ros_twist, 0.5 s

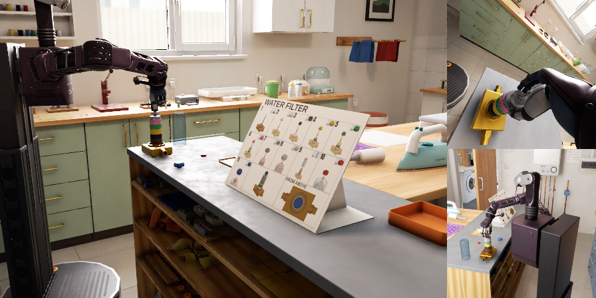R 453 -109 170, 0 -1 -100, -1 100 -1, 39, tips 13 13 104, 20 65 105, 5 65 105, -8 34 54, -18 33 50. Base. Camera 447 -1765 419, 16 96 -24, 99 -17 -1

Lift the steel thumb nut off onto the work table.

twist: {linear: {x: -0.002, y: 0.000, z: 0.001}, angular: {x: 0.00, y: 0.00, z: -1.46}}
gripper: {position: 0.039}
thumb: {thumb_x: 0.000, thumb_y: 0.000, thumb_z: 0.000}
index: {index_x: 0.000, index_y: 0.000, index_z: 0.000}
middle: {middle_x: 0.000, middle_y: 0.000, middle_z: 0.000}
ring: {ring_x: 0.000, ring_y: 0.000, ring_z: 0.002}
little: {little_x: 0.000, little_y: 0.000, little_z: 0.000}
cmd_vel: {linear: {x: 0.000, y: 0.000}, angular: {z: 0.000}}
